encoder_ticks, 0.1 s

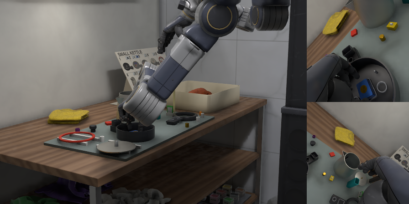R joints 49 88 -69 123 64 -96 67, 433 -154 310, 0 0 -100, 100 0 0, 96, tips 15 -12 123, 21 106 124, 4 106 125, -13 107 122, -28 104 102. L joints 35 40 -88 95 16 -68 45, 481 34 46, -2 0 -100, -96 28 2, 27, tips 15 -17 124, 15 -76 125, 6 -43 72, -10 -40 62, -21 -39 57. Torso joints 673. Base. Camera -445 1311 456, 54 -82 -20, -83 -55 -1
2608,3052,1261,3445,2780,955,2810,96,15,-12,123,21,106,124,4,106,125,-13,107,122,-28,104,102,2446,2501,1046,3131,2225,1273,2556,27,15,-17,124,15,-76,125,6,-43,72,-10,-40,62,-21,-39,57,673,0,0,2048

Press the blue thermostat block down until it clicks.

2608,3052,1261,3444,2780,955,2810,96,15,-12,123,21,106,124,4,106,125,-13,107,122,-28,104,102,2417,2520,1068,3113,2236,1277,2560,28,15,-17,124,15,-76,125,6,-43,74,-10,-40,65,-21,-39,59,673,0,0,2048
